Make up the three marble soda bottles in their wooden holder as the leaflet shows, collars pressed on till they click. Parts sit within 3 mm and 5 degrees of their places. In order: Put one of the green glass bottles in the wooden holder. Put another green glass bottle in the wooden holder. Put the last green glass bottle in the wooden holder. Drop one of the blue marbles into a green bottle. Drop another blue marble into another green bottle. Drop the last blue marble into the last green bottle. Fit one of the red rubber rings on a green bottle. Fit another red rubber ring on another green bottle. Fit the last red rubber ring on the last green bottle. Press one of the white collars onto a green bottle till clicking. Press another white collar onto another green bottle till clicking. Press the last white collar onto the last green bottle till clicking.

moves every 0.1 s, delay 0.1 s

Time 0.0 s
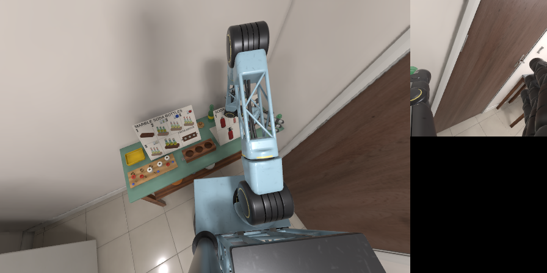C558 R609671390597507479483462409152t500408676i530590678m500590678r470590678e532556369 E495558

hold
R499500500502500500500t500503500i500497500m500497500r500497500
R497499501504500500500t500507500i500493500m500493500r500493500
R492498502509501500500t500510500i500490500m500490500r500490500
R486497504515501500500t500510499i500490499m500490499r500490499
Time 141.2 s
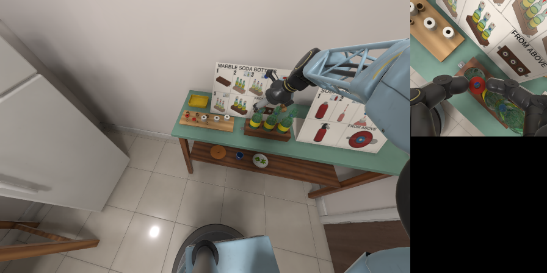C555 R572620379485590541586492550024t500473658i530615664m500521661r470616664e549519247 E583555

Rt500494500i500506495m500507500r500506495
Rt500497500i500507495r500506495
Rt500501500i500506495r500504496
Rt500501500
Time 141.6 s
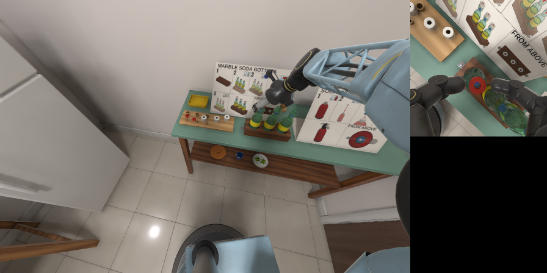C555 R572620379485590541586492550037t500468658i530624658m500529661r470620662e549519247 E583555

Rr500505496
Ri500504496r500503497
Ri500503497r500503497
Rr500505496
Rr500505496
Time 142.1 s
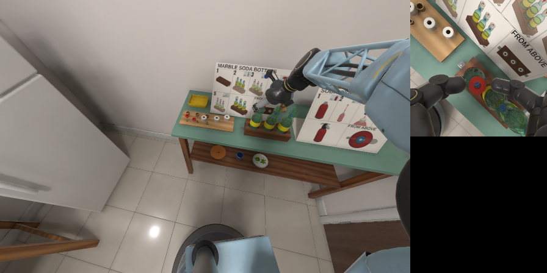C555 R572620379485590541586492550037t500469658i530620661m500529661r470619662e549519247 E583555

R500499499i500503497
R499492500r500503497
R497484501i500503497
R491479503i500503497
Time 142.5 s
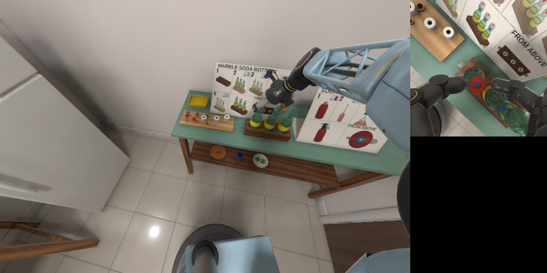C555 R572617380485590541586492550037t500469658i530618662m500529661r470623658e549519246 E583555

R483479506i500503497r500501499
R471485512499501500500i500503497
R462493516
R454499519499501499500i500505496
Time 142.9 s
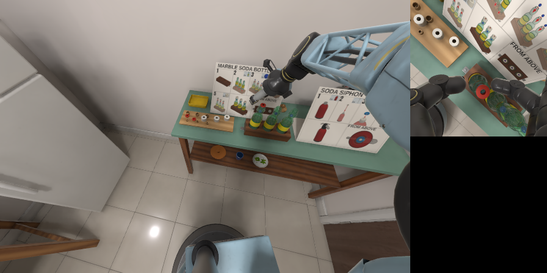C555 R562610384485590540587492549037t500469658i530616665m500529661r470624657e544519248 E583555

R451500519500502499500i500506495
R449502519500502499500e475507513
R449505518500502499500i500505496e474508514
R449508517500501499500i500505496e477509514
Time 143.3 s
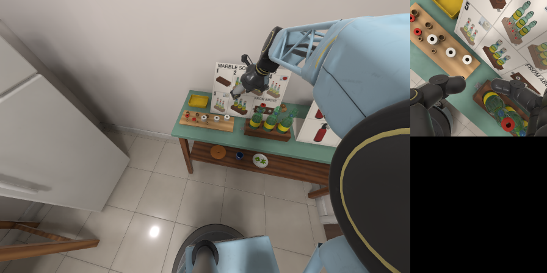C555 R541611392487591540588491547037t500469658i530619662m500529661r470624657e534522253 E583555

R450513514500501499500i500505496e485510514
R451518513500502499500i500503497e487511514
R452522511e489511515
R454526509500501499500e487512515
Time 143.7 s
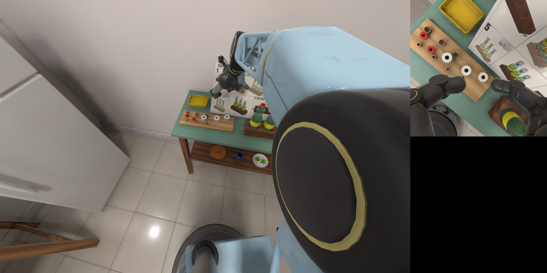C555 R519617398490591539589491545037t500469658i530623658m500529661r470625657e528527260 E583555

R457530507e481513515
R456532506500501500500
R458533505500502500500
R459534504
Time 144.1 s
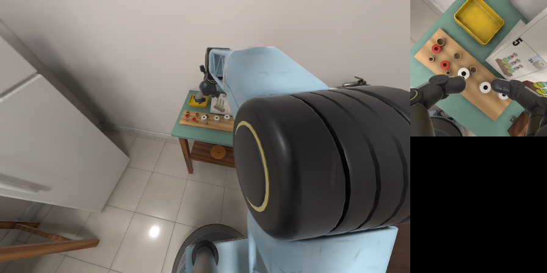C555 R502629401491592539589490544037t500469658i530624657m500529661r470625657e521532265 E583555

R459533505500501499500
R459533505500501499500e479519515
R460532505500501499500e488519516
R466528504e495518516
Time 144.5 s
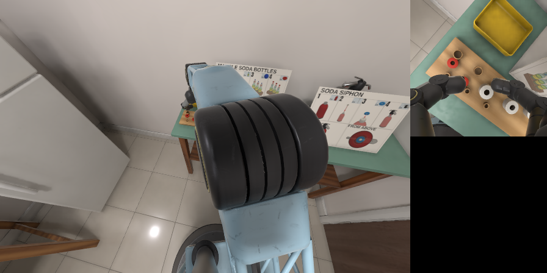C555 R482645404493592538590490542037t500469658i530625657m500529661r470625657e510542273 E583555

R472523503500501500500e499516514
R483519501e499511510
R492515500e498507505
R496507499
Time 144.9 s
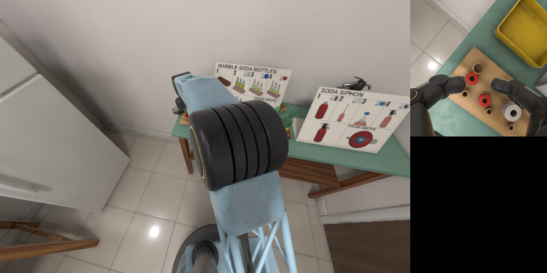C555 R472655405494592538591489541037t500469658i530624657m500529661r470625657e509547277 E583555

R499502500
hold
hold
R500506499
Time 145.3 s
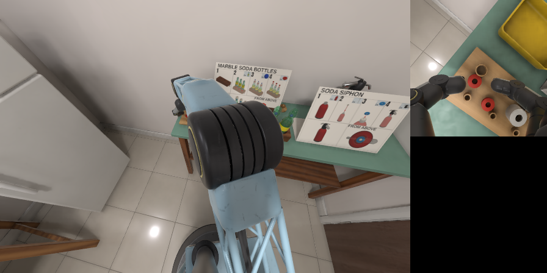C555 R471657405494592538591489541037t500469658i530624657m500529661r470625657e509548278 E583555

R500513498
R500516499
R500514499
R500512499
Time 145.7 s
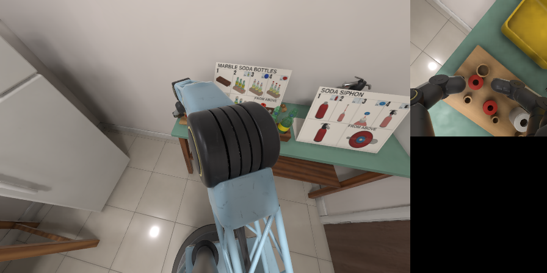C555 R471662405494592538591490541037t500469658i530625657m500529661r470625657e508550279 E583555

R500510499
R500506500
Rt500500501
Rt500500501
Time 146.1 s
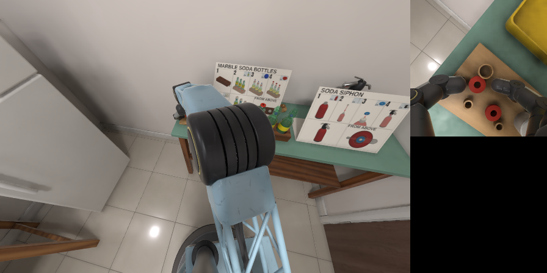C555 R471665405493592538591490541036t500469657i530625657m500529661r470625657e508550280 E583555

Rt500501501m500498499
Rt500504501m500494499
hold
Rt500504501m500495500
Rm500495501
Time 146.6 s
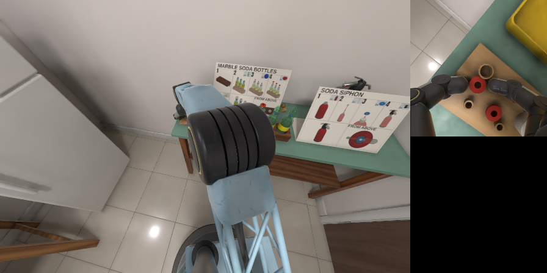C555 R471665405493592538591490541028t500472657i530625657m500524660r470625657e508550280 E583555

Rt500502501
Rt500503501m500499500
Rt500504500m500500499
Rt500499500i500499501m500497499r500499501
Rt500499500i500496504m500496499r500496504
Ri500494505m500496499r500494505
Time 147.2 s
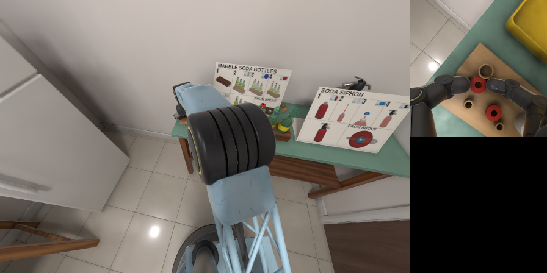C555 R471665405493592538591490541022t500476657i530624657m500521660r470624657e508550280 E583555

Ri500495504r500495504
Rt500501500
Ri500497502r500497502
hold
R500500500
R500494500
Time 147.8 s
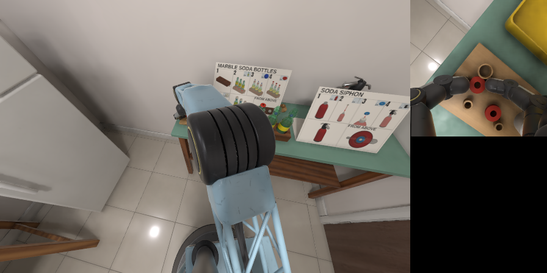C555 R471665405493592538591490541021t500475657i530616664m500520660r470616664e508550280 E583555

R501485500
R504475499i500499501m500498499r500499501
R510469498
R522468497
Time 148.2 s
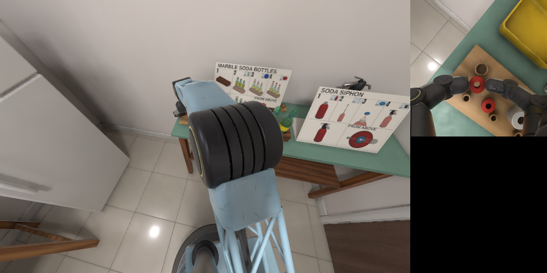C555 R473656405494592538591489541021t500475657i530616664m500519660r470616664e510546277 E583555

R532469495m500498500
R540470494
R541469494
R542469494t500502500
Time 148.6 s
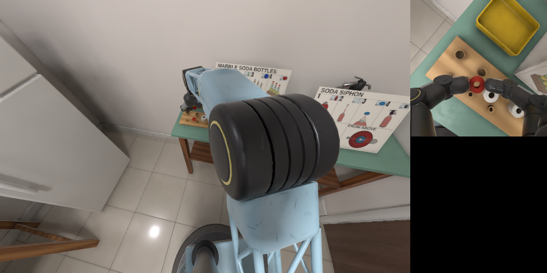C555 R487644403494592538591489541021t500475657i530615665m500519660r470615664e517540273 E583555

R542469494m500498499
R543470494
R543470495
R543470494
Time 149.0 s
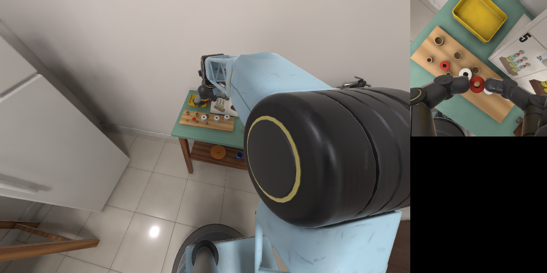C555 R505631400494592538591489541020t500475658i530615665m500519660r470615664e527532266 E583555

R543471493
R544472492
R545475491
R546478489
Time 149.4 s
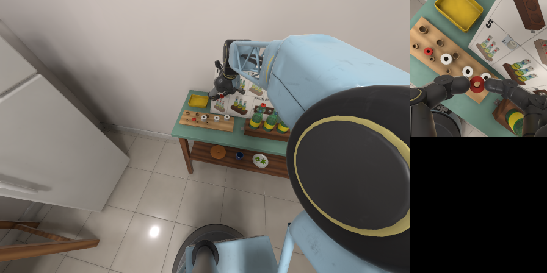C555 R527617396494592538591489541020t500475658i530615665m500519660r470615664e538525258 E583555

R547481487
R547484485
R547488483
R548491481
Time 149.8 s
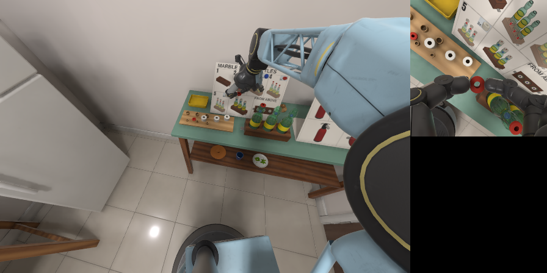C555 R547610390494592538591489541020t500475658i530615665m500519660r470615665e546521251 E583555

R549494479
R548497479
R547501478
R546502477e511494486
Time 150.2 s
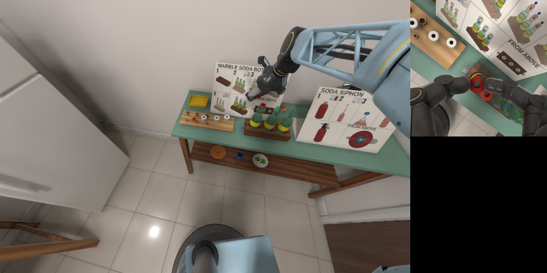C555 R568609381494592538591489541020t500475658i530615665m500519660r470615664e554518244 E583555

R546502476e506495488
R544502478500499500500e501496492
R540503481e502497494
R532503484e502498497
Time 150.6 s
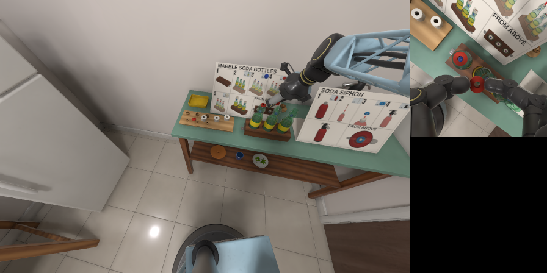C555 R585610372493592538590489542020t500475658i530615665m500519660r470615664e555517240 E583555

R524506487
R514510493e500501502
R507512497
R501508499
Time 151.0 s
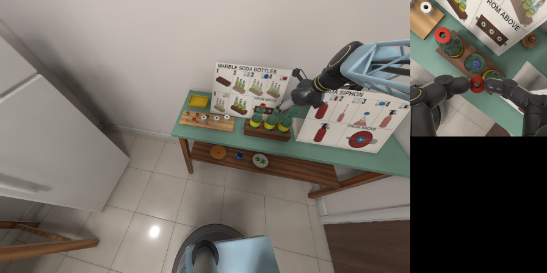C555 R594614368493592538590489542020t500475658i530615665m500519660r470615665e556516240 E583555

hold
R500499500500501500500
hold
hold
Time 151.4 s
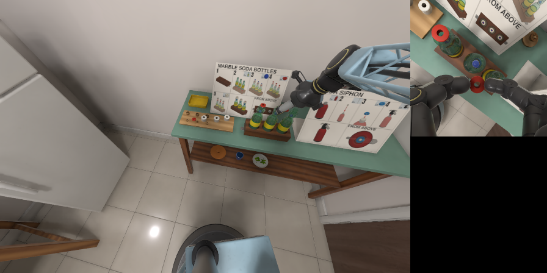C555 R594615368494592538591489541020t500475658i530615665m500519660r470615665e556517240 E583555

R498501505
R495502510
R494503514
R495502514
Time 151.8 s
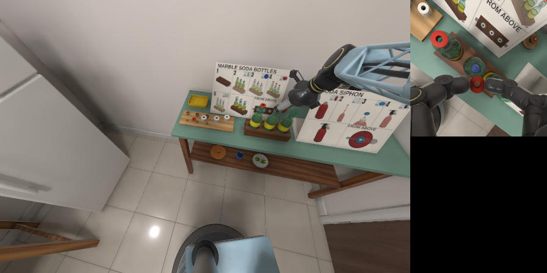C555 R593616372494592538591489541020t500475658i530615665m500519660r470615665e556518243 E583555

R496503511
R497503508
R498504504
R499506501
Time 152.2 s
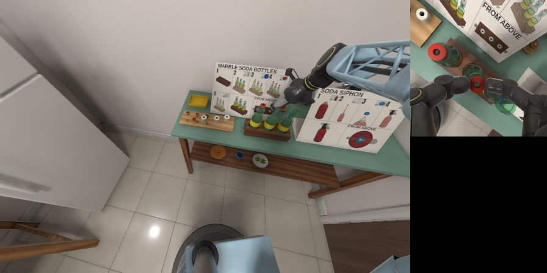C555 R592617376494592538591489541020t500475658i530615665m500519660r470615665e556520246 E583555

R500506500
R500506499m500498500
Rt500500501m500499500
Rt500498502m500501500
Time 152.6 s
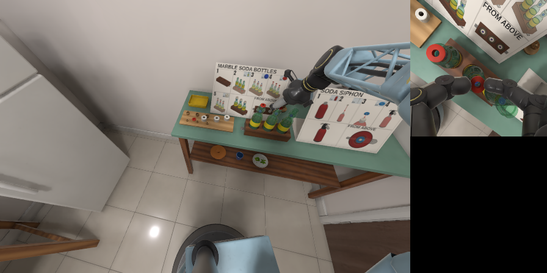C555 R591618376494592538591489541017t500477656i530615665m500518660r470615665e557520246 E583555

R501505500t500497502m500502500
hold
Rt500496502m500502500
Rt500494502m500504500
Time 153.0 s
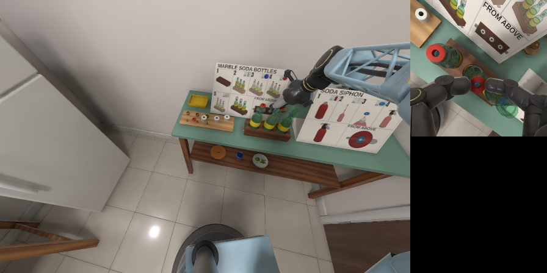C555 R591618376494592538591489541019t500477655i530615665m500520660r470615665e557520246 E583555

Rt500489504i500503498m500509500r500503498
Rt500487505i500506495r500506495
Rt500486505i500507495r500507495
Rt500487505i500506495r500506495
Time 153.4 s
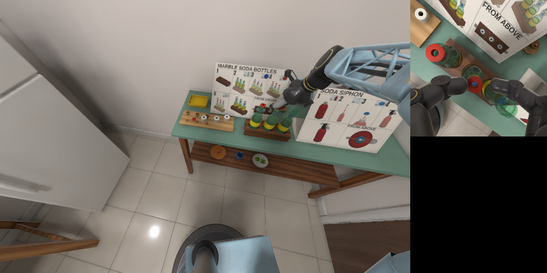C555 R592618376494592538591489541035t500470655i530620661m500528660r470620661e557520247 E583555

Rt500489505
Rt500490505i500502498r500502498
hold
Rt500492506
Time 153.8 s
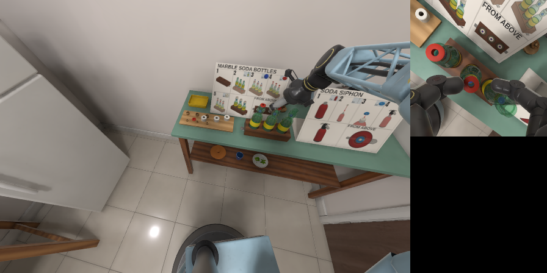C555 R592618376493592538591490541039t500466656i530624658m500529660r470624657e557520247 E583555

hold
Rt500493506
hold
Rt500494506
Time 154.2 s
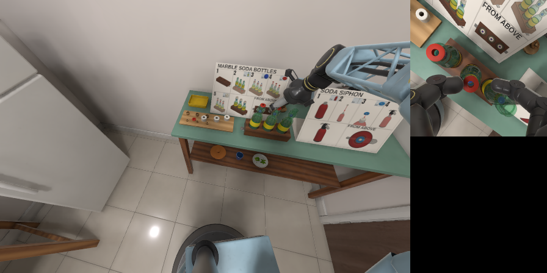C555 R592618376493592538591490541039t500466657i530624657m500529660r470624657e557520247 E583555

hold
hold
Rt500493506
hold
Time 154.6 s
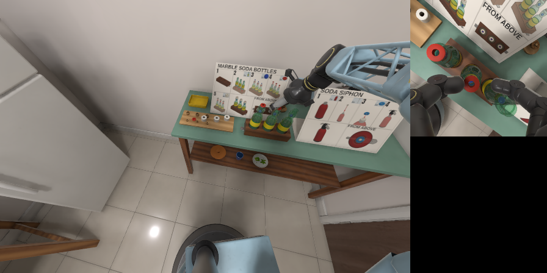C555 R592618376493592538591490541038t500467657i530624657m500529660r470624657e557520247 E583555

R499508500
hold
hold
hold
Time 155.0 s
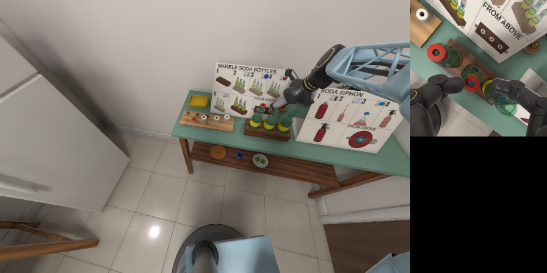C555 R592618376493592538591490541038t500467658i530624657m500529660r470624657e557520246 E583555

hold
R500507501
R501505502
R502504502
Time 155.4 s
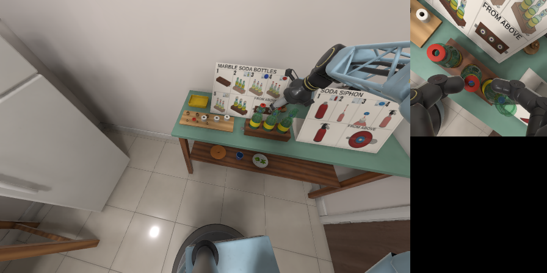C555 R592617376493592538591490541039t500467658i530624657m500529660r470624657e557520247 E583555

R502503502t500493505
R501501501
R500498500
R500496500t500496503
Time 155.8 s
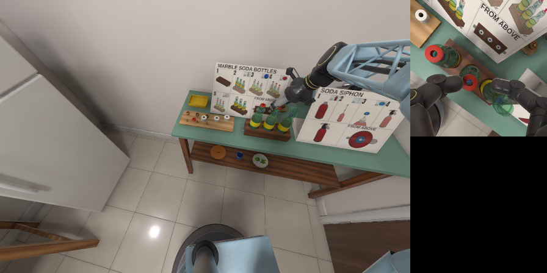C555 R592616376493592538591490541042t500463662i530624657m500529660r470624657e557520247 E583555

R500495500t500499500
Rt500506496
R500498499t500507496
Rt500506497
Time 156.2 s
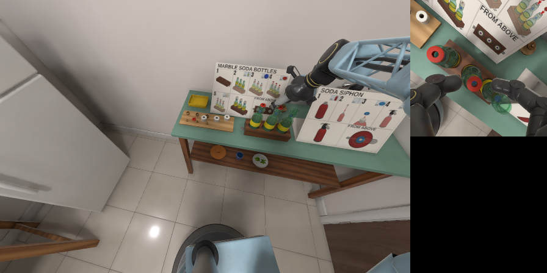C555 R592615376494592538591489541040t500465660i530624657m500529660r470624657e557520246 E583555

Rt500504498
hold
R500500500t500501499
hold
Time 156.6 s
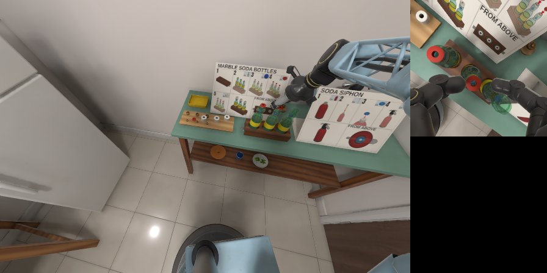C555 R592615376494592538591489541037t500469658i530624657m500529660r470624657e557520246 E583555

hold
hold
R496497500500499500500t500501500m500498500
R490495500i500499501m500498499r500499501
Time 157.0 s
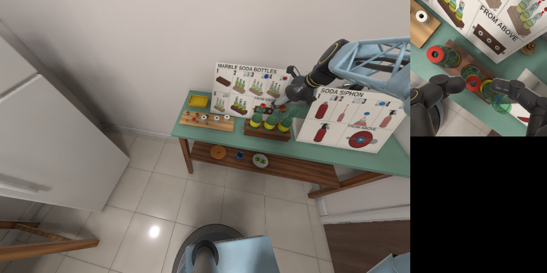C555 R592615376494592538591489541036t500469658i530624657m500529660r470624657e557520246 E583555

R482495500500498500500i500496504m500498499r500496504
R473496500501498500500i500501500m500499500r500501500
R464496500501497501500i500498502m500498500r500498502
R457494499501496501500
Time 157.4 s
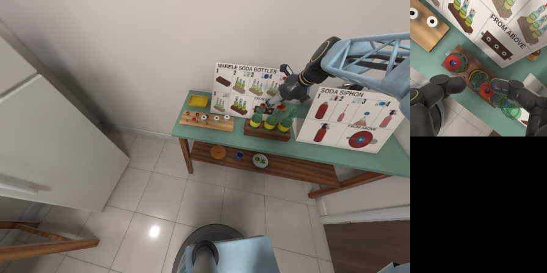C555 R583613377492592539589489544034t500470658i530624658m500527660r470624658e554519244 E583555

R453494500500496500500t500501500i500501498m500501500r500501498
R450494501501496500500
R448496501501496501500i500504497r500503497
R449500501500495501500r500505496
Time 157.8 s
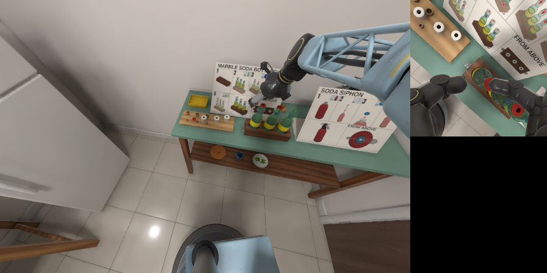C555 R559610377489591539586489549033t500470658i530621660m500527660r470620661e547515241 E583555

R450504504500495501500i500504496e484500502
R450508506501496501500
R452513507501496501500r500501499
R455518508501496501500
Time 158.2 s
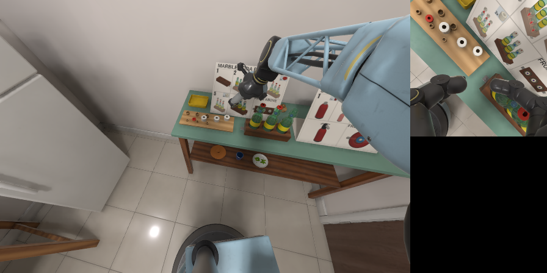C555 R540613379486591539583490554033t500470658i530625657m500527660r470625657e542516241 E583555

R456523511501496501500
R457525511501497500500
R460527512501497500500
R461529513501497501500
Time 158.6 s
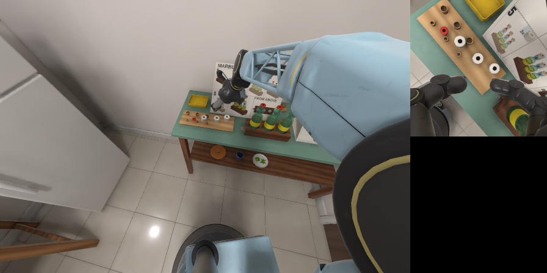C555 R519625384483591539580489559033t500470658i530625656m500527660r470625657e536520250 E583555

R462531514501497501500
R461531513501497501500
R461530513501497501500
R463530513501497500500
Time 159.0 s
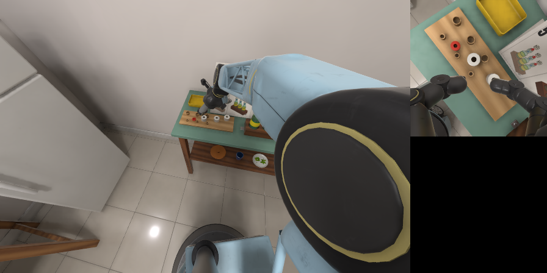C555 R502638391480590538577490563033t500470658i530625656m500527660r470625657e530527260 E583555

R463530513502497500500
R464529512502497501500
R470525510501498501500
R477521508
